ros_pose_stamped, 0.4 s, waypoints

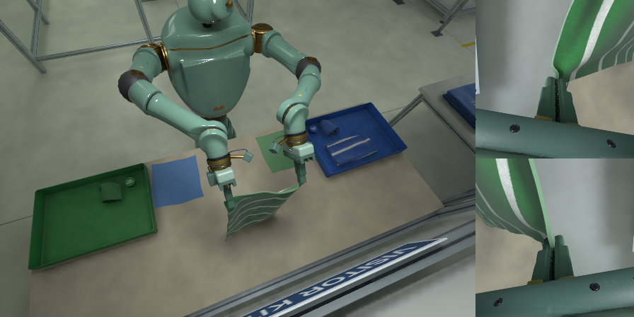R 713 -127 450, 73 0 -68, 68 0 73, 3. L 713 114 458, 73 1 -68, -68 0 -73, 2. Base. Camera 879 -190 1094, -42 19 -89, 33 94 4
right_pose: {position: {x: 0.7130, y: -0.1272, z: 0.4504}, orientation: {x: 0.647, y: 0.649, z: 0.283, w: 0.282}}
right_gripper: {position: 0.0028}
left_pose: {position: {x: 0.7128, y: 0.1142, z: 0.4583}, orientation: {x: -0.651, y: 0.646, z: -0.280, w: 0.282}}
left_gripper: {position: 0.0020}
base: {forward: 0.0000, left: 0.0000, turn_left: 0.000}

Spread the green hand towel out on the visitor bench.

right_pose: {position: {x: 0.6909, y: -0.1299, z: 0.4004}, orientation: {x: 0.645, y: 0.649, z: 0.287, w: 0.284}}
right_gripper: {position: 0.0025}
left_pose: {position: {x: 0.6906, y: 0.1115, z: 0.4183}, orientation: {x: -0.648, y: 0.645, z: -0.286, w: 0.286}}
left_gripper: {position: 0.0000}
base: {forward: 0.0000, left: -0.0004, turn_left: 0.000}
